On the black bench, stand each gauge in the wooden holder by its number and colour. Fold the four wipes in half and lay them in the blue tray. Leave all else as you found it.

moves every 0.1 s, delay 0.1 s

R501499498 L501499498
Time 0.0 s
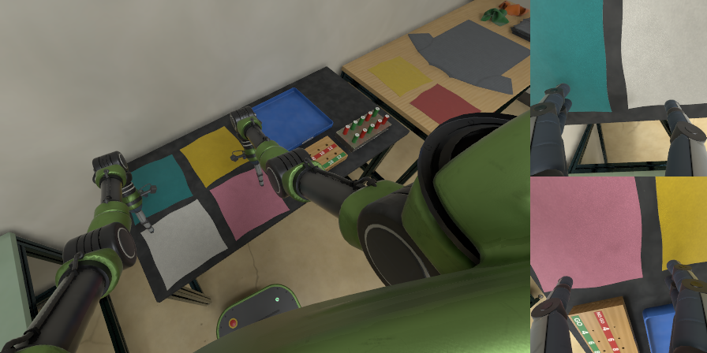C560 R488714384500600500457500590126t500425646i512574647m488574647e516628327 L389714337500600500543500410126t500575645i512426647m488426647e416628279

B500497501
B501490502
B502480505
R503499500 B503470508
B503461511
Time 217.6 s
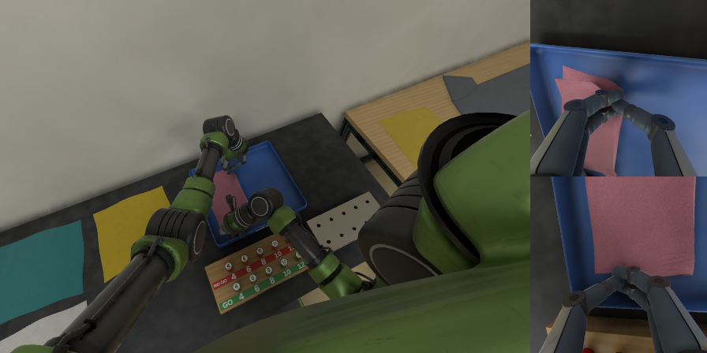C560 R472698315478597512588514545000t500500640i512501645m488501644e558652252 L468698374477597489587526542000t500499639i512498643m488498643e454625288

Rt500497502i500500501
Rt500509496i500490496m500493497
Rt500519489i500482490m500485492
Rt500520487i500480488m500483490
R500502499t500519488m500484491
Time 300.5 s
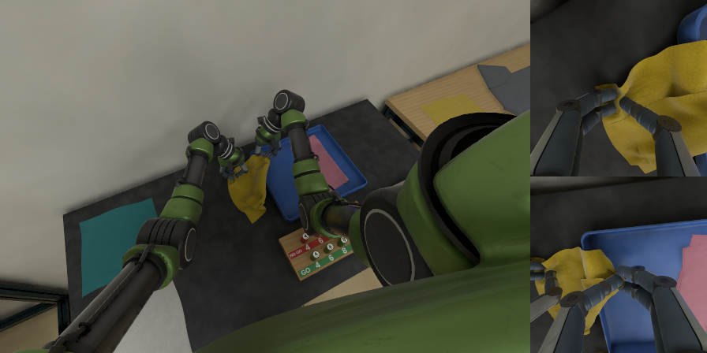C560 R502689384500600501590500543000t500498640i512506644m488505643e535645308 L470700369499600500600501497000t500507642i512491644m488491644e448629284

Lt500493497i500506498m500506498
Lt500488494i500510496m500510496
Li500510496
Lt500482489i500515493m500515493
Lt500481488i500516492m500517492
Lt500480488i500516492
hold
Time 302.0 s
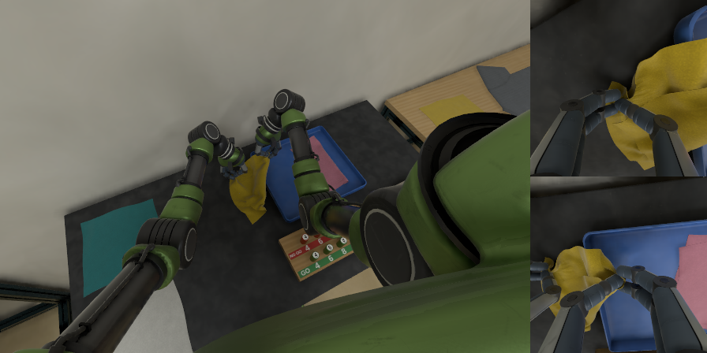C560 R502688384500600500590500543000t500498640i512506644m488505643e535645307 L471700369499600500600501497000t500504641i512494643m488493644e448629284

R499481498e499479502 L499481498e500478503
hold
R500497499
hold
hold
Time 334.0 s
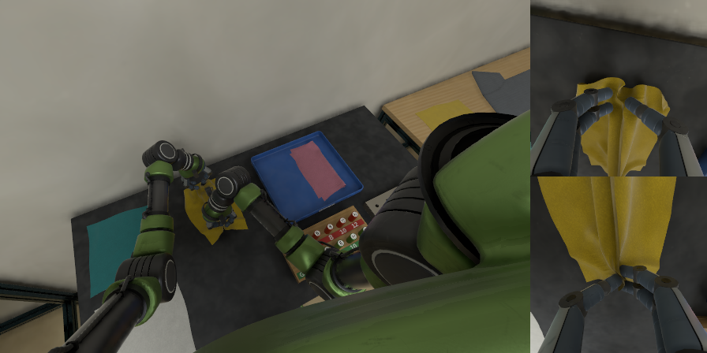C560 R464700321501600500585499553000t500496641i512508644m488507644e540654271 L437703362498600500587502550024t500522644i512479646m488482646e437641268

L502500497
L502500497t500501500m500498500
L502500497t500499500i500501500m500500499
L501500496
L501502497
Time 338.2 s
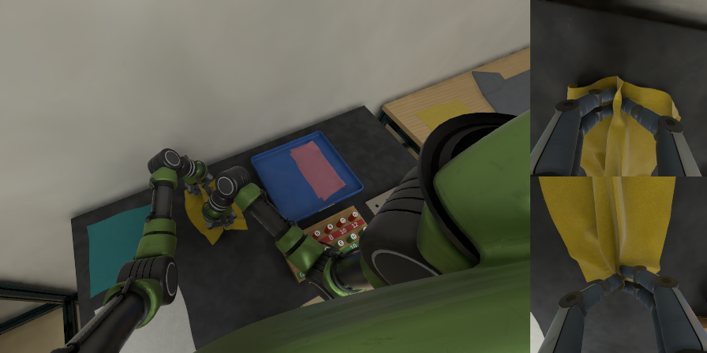C560 R464700321501600500585499553000t500496641i512508644m488507644e540654271 L438710360498600499587502550002t500509642i512490644m488491644e437642267

Lt500490496i500509497m500509497
Lt500484491i500514494m500513494
Lt500485492i500512495m500513494
Lt500482490i500514493m500515493
Lt500481489i500515493m500516492
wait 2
R501498499 L500496499
R501497499 L500492499
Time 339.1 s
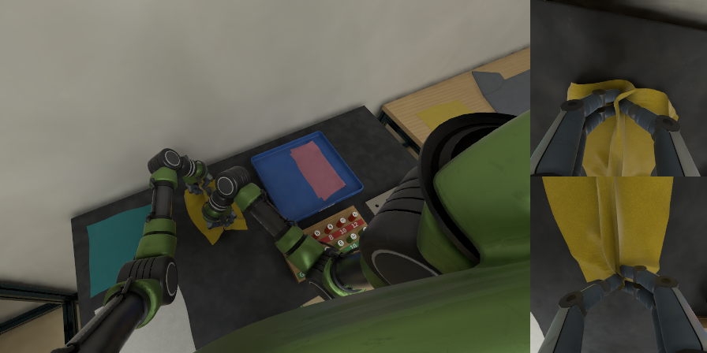C560 R464700321501600500585499553000t500496641i512508644m488507644e540654271 L438710360498600499587502550000t500506641i512494643m488495644e437642267

R500495498 L500487499
R500494498 L500484498
R500493498 L501482498
R500493499 L501482498
R500493499 L501482499
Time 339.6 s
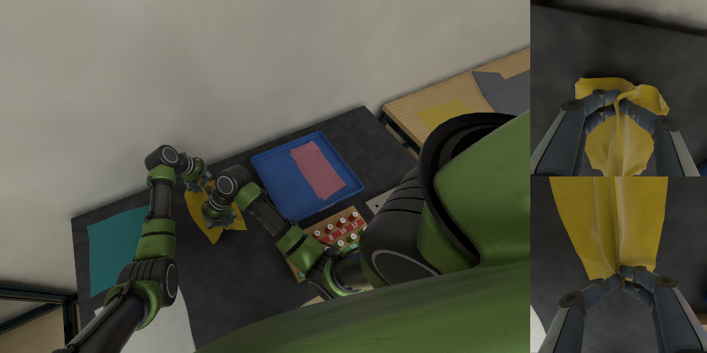C560 R464698321501600500585499553000t500496641i512508644m488507644e540654271 L438704360498600499587502550000t500506641i512494643m488495644e437642266

R500494499 L500482499
R500494498 L500482499
R500493497 L500481498
R498489496500501500500 L499480497500501500500
R496486493500503500500 L498479495500502499500
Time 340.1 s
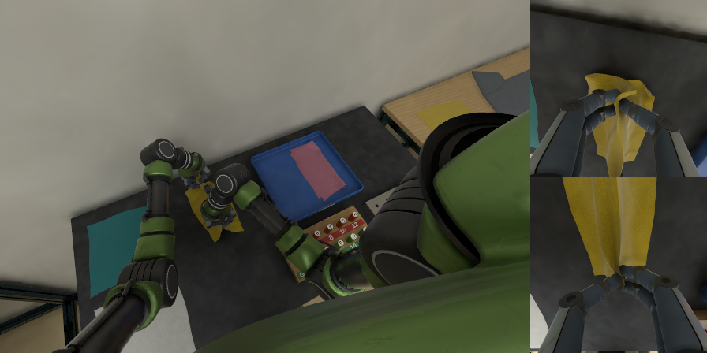C560 R463695321501600500585499553000t500496641i512508644m488507644e540654271 L438697360498600499587502550000t500506641i512494643m488495644e437642266

R493482490500504500500 L496478492500503499500
R491479488500505500500 L495478491500503499500t500481489
R490478487499506501500 L495478490500504499500
R489477486499506501500 L494478490500504499500
R489478486499505501500 L494477489
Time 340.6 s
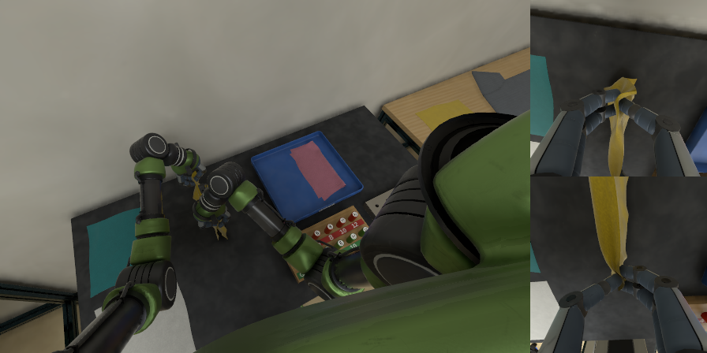C560 R460688317501600500588499547000t500496641i512508644m488507644e539654272 L436688357499600500589501546000t500506641i512494644m488495644e437643264

R487478485 L493477489500502499500
R486478485 L492478489
R486479485500501500500 L492479489
R487482487 L493482491
R490486489 L495486492
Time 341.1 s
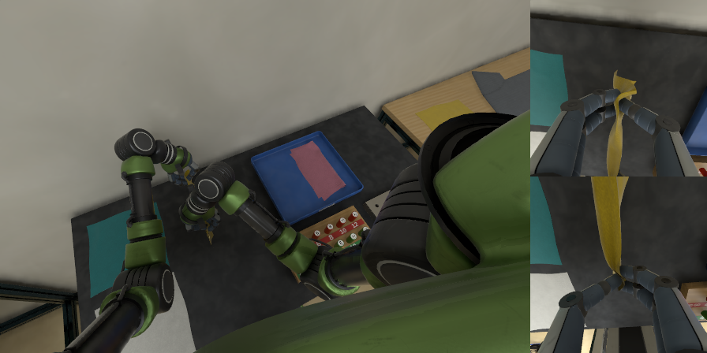C560 R454678311500600500590500544000t500496641i512508644m488507644e537654273 L433678352500600500590500543000t500506641i512494644m488495644e435644263

L497492495
R498496496 L499496497
hold
hold
hold
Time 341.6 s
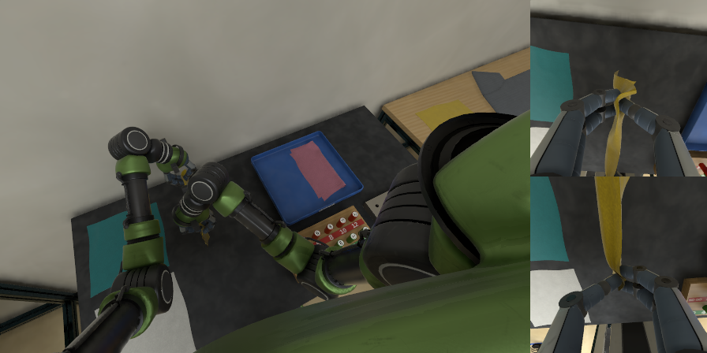C560 R452676309500600499590500544000t500496641i512508644m488507644e535654274 L432676351500600500590500544000t500506641i512494644m488495644e435644262

hold
hold
hold
hold
hold
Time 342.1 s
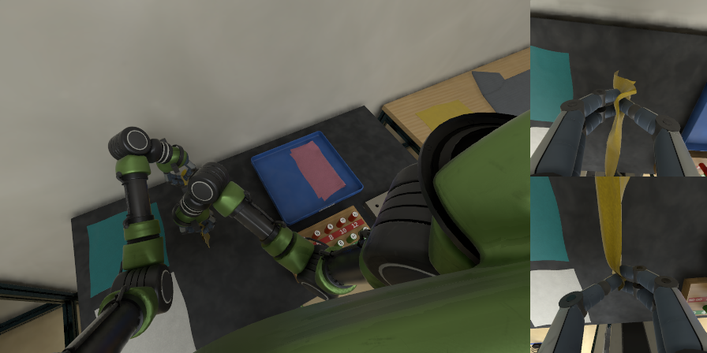C560 R452676309500600499590500544000t500496641i512508644m488507644e535654274 L432676351500600500590500543000t500506641i512494644m488495644e435644262

B500494500
B500483500
R502499500 B500470500
L505499501500500501500 B500458500
B500447500
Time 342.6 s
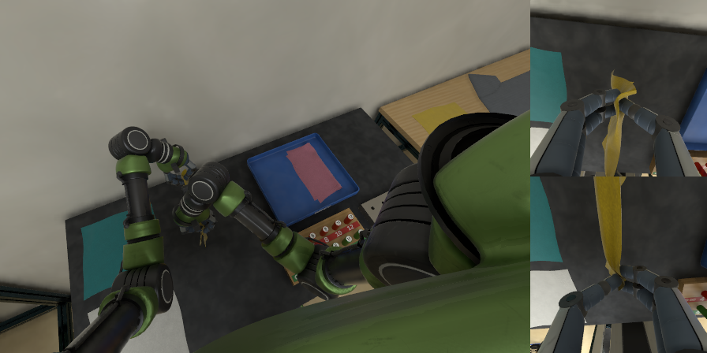C560 R454676309501600500590499544000t500496641i512508644m488507644e536654274 L433676352501600500590499543000t500506641i512494644m488495644e436644263

B500439500
L502499500 B499436500
B499437499
B500441500
B500448500
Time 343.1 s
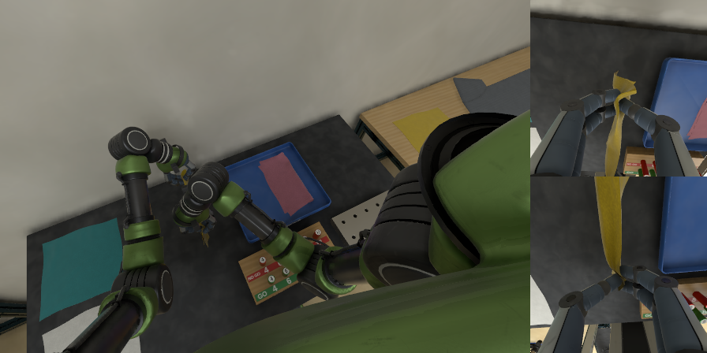C560 R452676309500600499590500544000t500496641i512508644m488507644e531654272 L431676351500600500590500544000t500506641i512494644m488495644e431644260

B500458500
B500471499
B500484500
hold
hold
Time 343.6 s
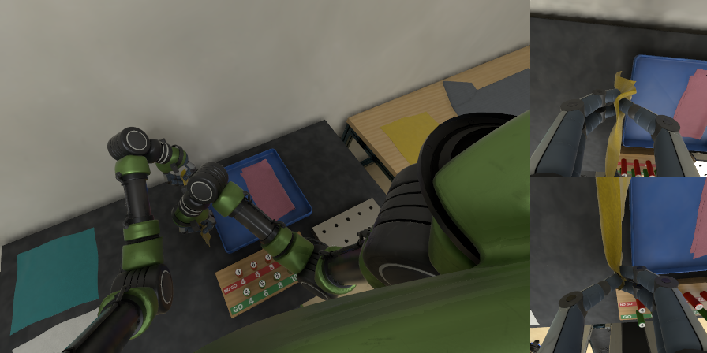C560 R451676308500600499590501544000t500496641i512508644m488507644e532654273 L431676350499600500590501544000t500506641i512494644m488495644e433644261

hold
hold
hold
hold
hold
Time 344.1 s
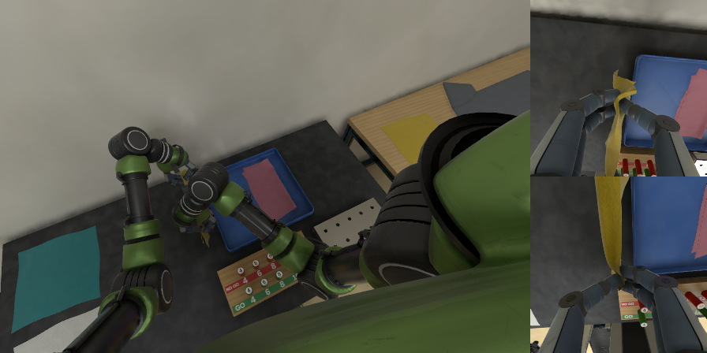C560 R452676309500600499590500544000t500496641i512508644m488507644e535654274 L432676351500600500590500543000t500506641i512494644m488495644e435644262

hold
hold
hold
hold
hold
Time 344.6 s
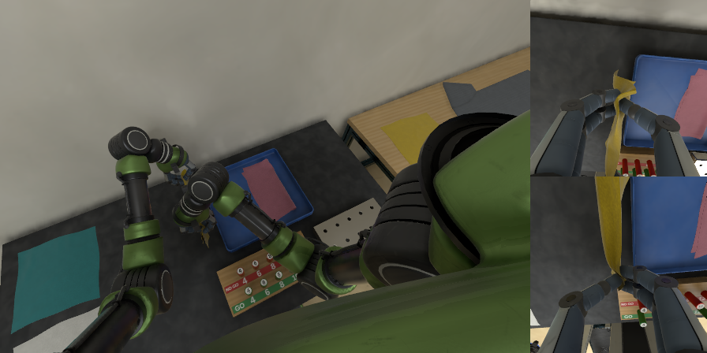C560 R452676309500600499590500544000t500496641i512508644m488507644e535654274 L432676351500600500590500543000t500506641i512494644m488495644e435644262

hold
hold
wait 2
R503502500 L503502500
R506506502500500501500 L506506502500500501500
R511511504 L511511504
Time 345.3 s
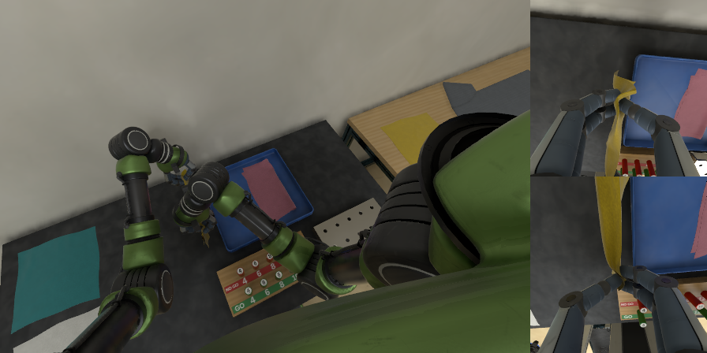C560 R453676309500600499590500544000t500496641i512508644m488507644e535654274 L432676351500600500590500543000t500506641i512494644m488495644e435644262

R514515506499500502500 L513514506499500502500
R516517506499500502500 L515516506499500502500
R516518507499500503500 L516517507499500502500
R516518507 L516517506499500502500
R516518507500500502500 L516517507499500502500
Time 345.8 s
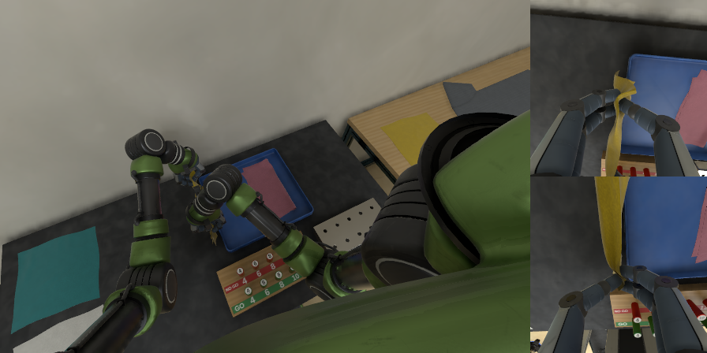C560 R458683312497600498590504544000t500496641i512508644m488507644e540654271 L438683354497600498590503544000t500506641i512494644m488495644e437644263

R515517507500500502500 L516517507499500502500
R516517507500500502500 L516516507500500502500
R516516507499500502500 L516515507500500503500
R516515506499500503500 L516514507499500503500
R516513506499500503500 L516513506499500503500
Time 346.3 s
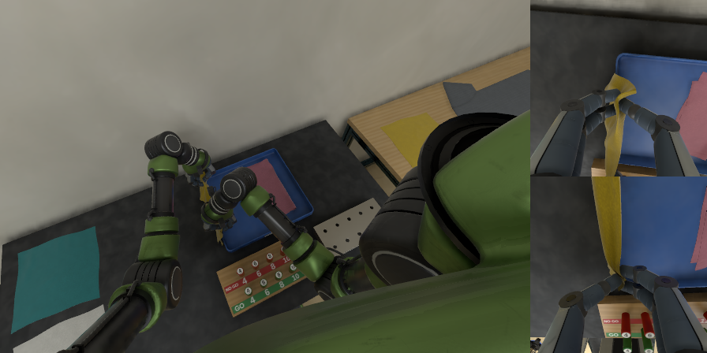C560 R465690315494600497590507544000t500496641i512508644m488507644e545655267 L444690357494600497590507543000t500506641i512494644m488495644e440643265

R516512506499500503500 L515512506499500503500
R516511507499500503500 L516511506499500503500
R516511507498500503500 L516511507499500504500
R516511507498500504500 L516511507499500504500
R516512506 L516511507499500504500
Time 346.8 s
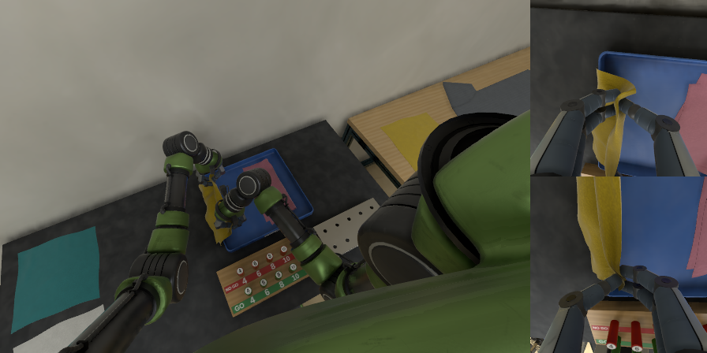C560 R471696318489599495589512543000t500496641i512508644m488507644e548654263 L451696360489599495589513543000t500506641i512494644m488495644e443641269

R516511506499500503500 L516510507499500503500
R515511506499500503500 L516510506499500503500
R515510507498500503500 L515510506498500503500
R515510506499500503500 L515509506499500503500
R514508506499500503500 L514508506499500503500
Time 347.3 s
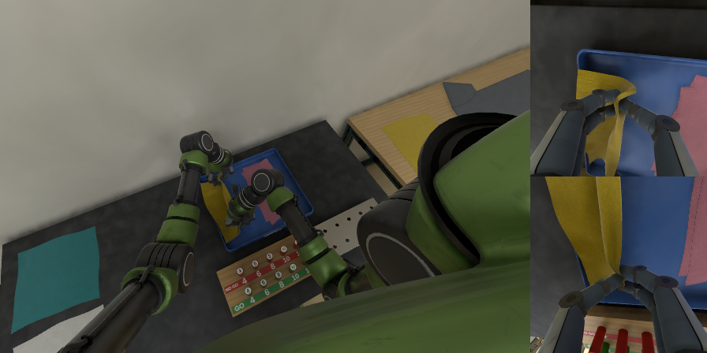C560 R478700322484598492588518543000t500496641i512508644m488507644e548654261 L457700364484598492589518543000t500506641i512494644m488495644e447638274

R513508505 L513507505
R512507505499500502500 L512506505499500502500
R512507505499500502500 L512506504499500502500
R512507505499500502500 L512506505499500502500
R512507505499500502500 L512507504499500502500
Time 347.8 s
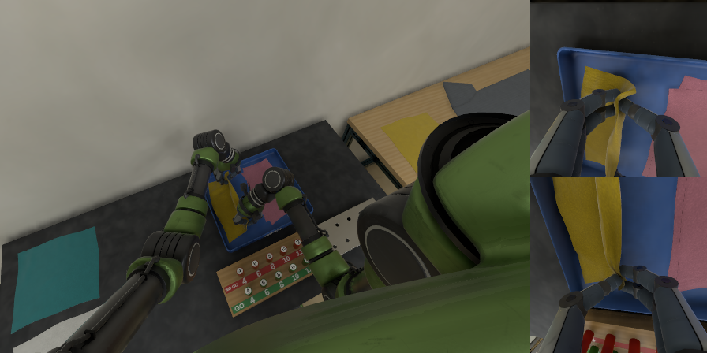C560 R483704324480598490588522543000t500496641i512508644m488507644e548654259 L463704366480598490588522542000t500506641i512494644m488495644e450634278

R512507505499500502500 L512507505499500502500
R512506504499500502500 L512506504
R510505503 L510505504500500502500
R507504503500500501500 L507503502
R504502501 L504501501
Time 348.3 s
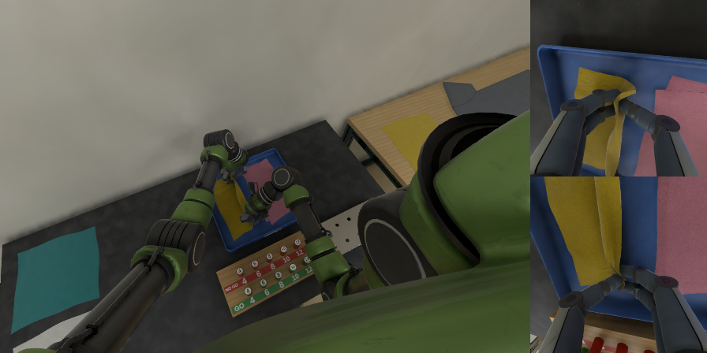C560 R488707326477597489587525542000t500496641i512508644m488507644e547654259 L468707369477597489587525542000t500506641i512494644m488495644e453629283

L502500500
L500500499500500500500
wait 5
R499500499
L499499499
hold
hold
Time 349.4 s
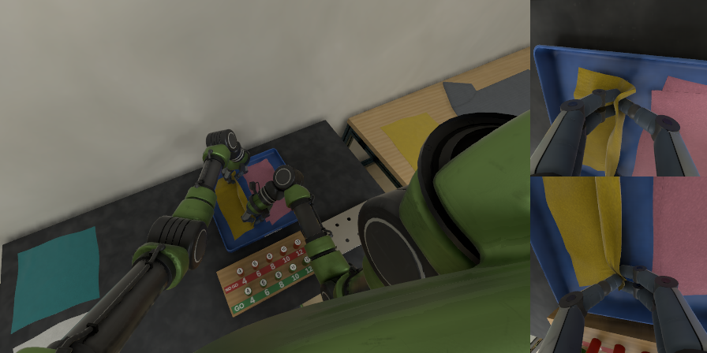C560 R489707327477597489587525542000t500496641i512508644m488507644e547654259 L468707369477597489587526542000t500506641i512494644m488495644e454628285

hold
R501499499501500499500t500518490 L501498499501500498500
R502498500501500497500t500509495i500490495m500491495 L502498500502500497500t500490494i500508496m500508496
R503498500502500495500t500492502i500504500m500505500 L503498500502500495500t500506501i500493501m500493501
R504498501502500495500t500480505i500514502m500515502 L503498501502500495500t500518504i500483503m500482503
R506498502502500496500t500478505i500517502m500517502 L505498502502500495500t500520505i500481503m500480503
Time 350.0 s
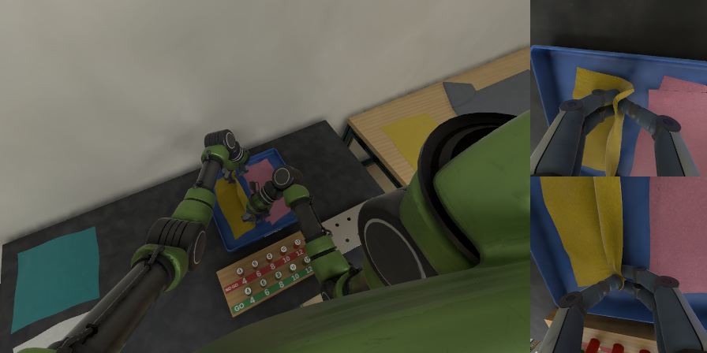C560 R490707327481598490588522543000t500493641i512509644m488509644e547654259 L469707370480598490588522543000t500508641i512492644m488492644e453629284

R508498503502500497500i500513502m500513502 L507498503502500496500i500486502m500486502
R509498503502500497500t500494501i500506501m500506501 L509498503502500497500t500506501i500494501m500494501
R510499504502500497500 L510498504502500498500
R510499503501500497500 L510498503502500498500
R510498504501500497500 L510497503501500497500
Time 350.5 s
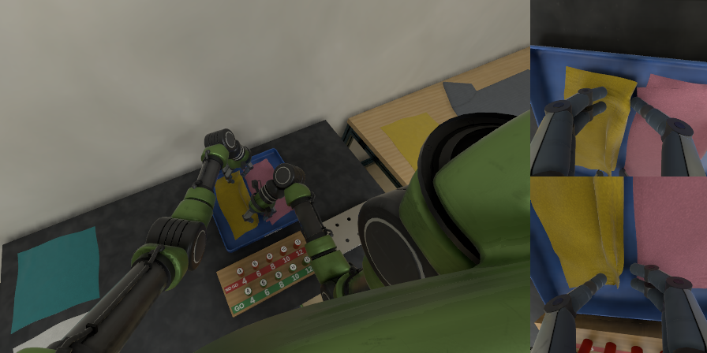C560 R493707329485599493589516543032t500475646i512524647m488524647e547654259 L473707372485599493589516543033t500525645i512476647m488476647e453629284

R509496503502500496500 L509496503502500496500
R508494504503500495500t500496500i500504500m500504500 L509494504502500495500t500504500i500496500m500496500
R508491503503500495500t500494500i500506500m500506500 L508491503503500495500t500506500i500494500m500494500
R507489502503500494500m500506500 L507488502503500494500
R503484500503500494500 L503484500503500494500
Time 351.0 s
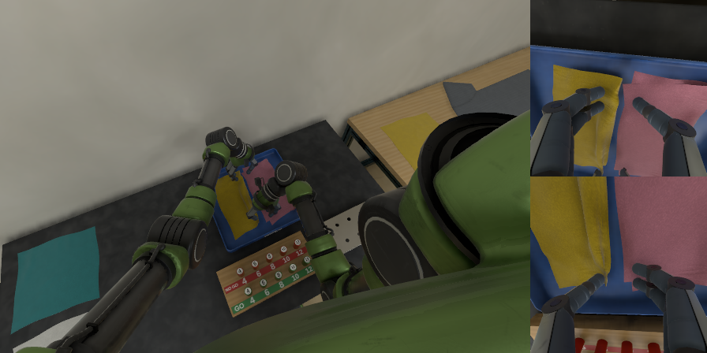C560 R498705331491600496589510544040t500471646i512528647m488528647e547654259 L477705374491600496590510543041t500529645i512472647m488472647e454628285

R500479499503500494500 L500479498503500494500
R497475497502500495500 L497475497503500495500
R496475497502500495500 L496475497502500495500
R496482497 L496482497
hold
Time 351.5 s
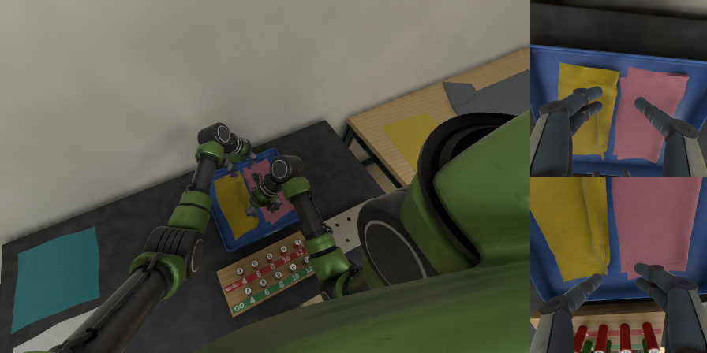C560 R498696331499600500590501544044t500469646i512530647m488531647e547654260 L477696374499600500590501544045t500531645i512470647m488470647e452632280

hold
hold
hold
B500506500
R500499499 B500516500
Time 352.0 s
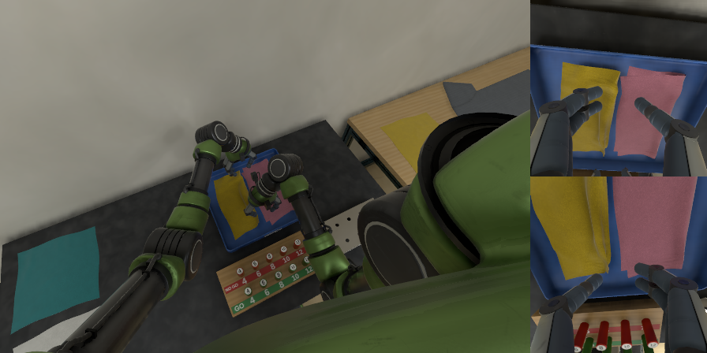C560 R497695331500600500590500544044t500469646i512530647m488531647e547654260 L477695373500600500590500544045t500531645i512470647m488470647e451633280

B501528501
B501538501
B501549501
B501557501
B501563502
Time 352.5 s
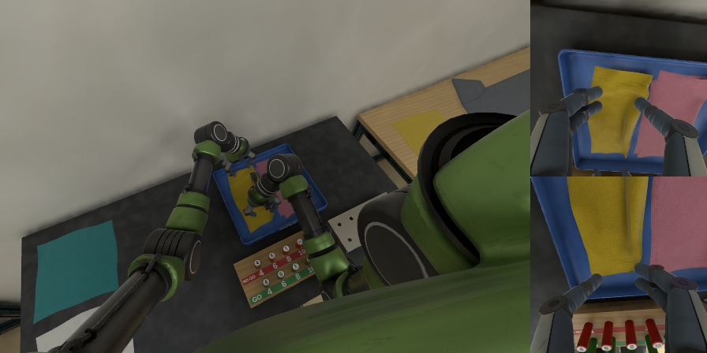C560 R496695331500600500590500544044t500469646i512530647m488531647e549654261 L476695373500600500590500544045t500531645i512470647m488470647e453633280

B501567502
B501570502
B501571502
B501569502
B501565502
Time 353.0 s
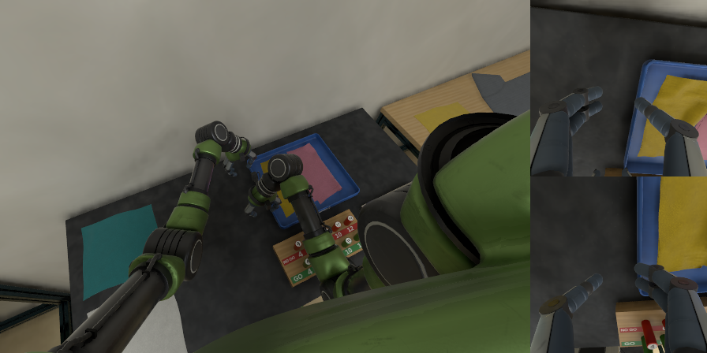C560 R497695331500600500590500544044t500469646i512530647m488531647e550654262 L477695373500600500590500544045t500531645i512470647m488470647e454633281

B501559502
B500551501
B500542501
B500531501
B501520501
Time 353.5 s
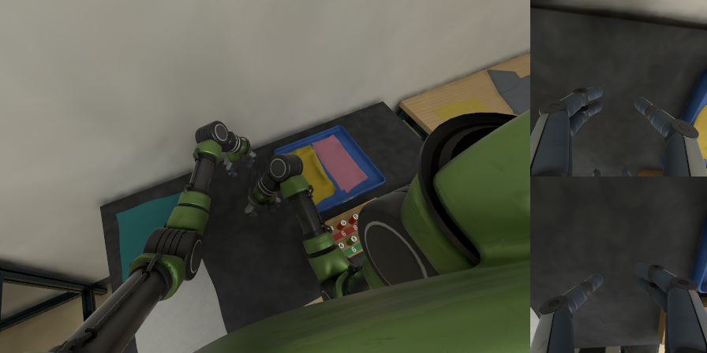C560 R498694331500600500590500544044t500469646i512530647m488531647e550654262 L477694374500600500590500544045t500531645i512470647m488470647e454633281

B501509500
hold
hold
hold
hold
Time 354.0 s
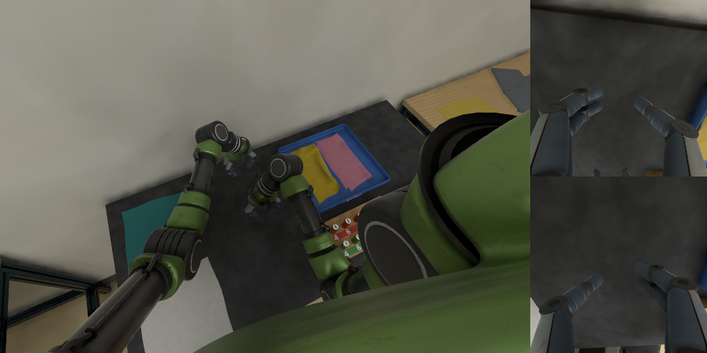C560 R497695331500600500590500544044t500469646i512530647m488531647e546654260 L477695373500600500590500544045t500531645i512470647m488470647e451633279

hold
hold
hold
hold
hold
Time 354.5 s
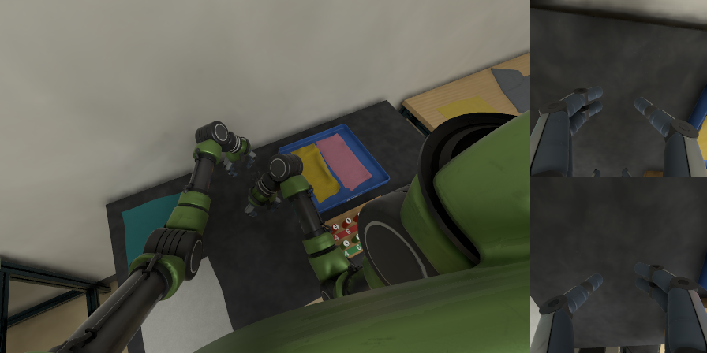C560 R498695331500600500590500544044t500469646i512530647m488531647e547654261 L477695373500600500590500544045t500531645i512470647m488470647e451633280

hold
hold
hold
R491500495t500492500i500508500m500508500 L491500495t500508500i500492500m500492500
R480501491t500490500i500510500m500510500 L481500492t500510500i500490500m500490500
R466501485500501500500i500509500 L466501487500501500500t500509500
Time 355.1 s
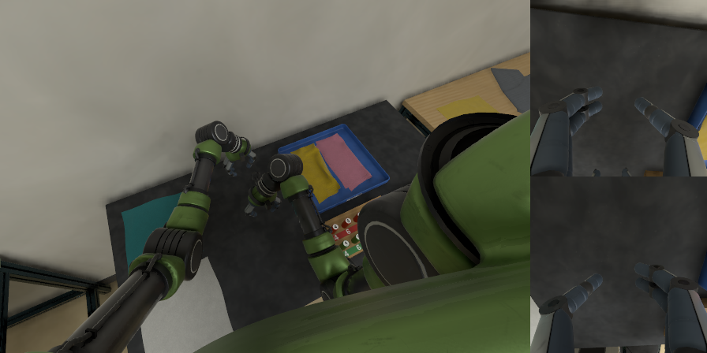C560 R497695331500600500590500544047t500467646i512531647m488532647e547654261 L476695373500600500590500544047t500533645i512468647m488468647e451633280

R455502480 L456501484
R449502477500502500500 L449503481500502500500
R447503476 L447503481
R447502477500502500500 L447503481
R447503477 L448503481499501501500
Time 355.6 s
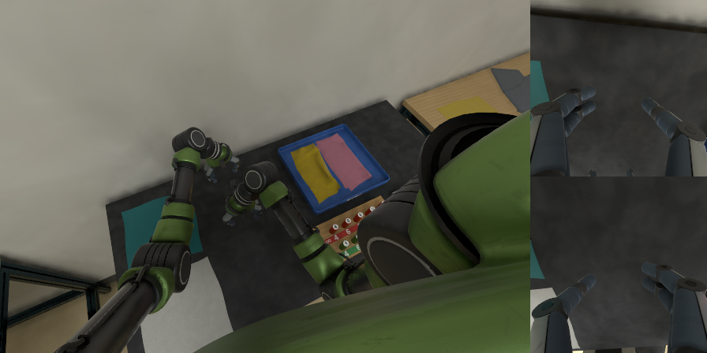C560 R479696323501600500591499542064t500459646i512540647m488540647e547655264 L459696367500600500591500542064t500541645i512460647m488460647e444638273

R447502477500502501500 L448503481499502501500
R447503476 L448503481
R447502476501502501500 L448503481500502501500
R446503477 L448502481
R447503477500502500500 L449503480
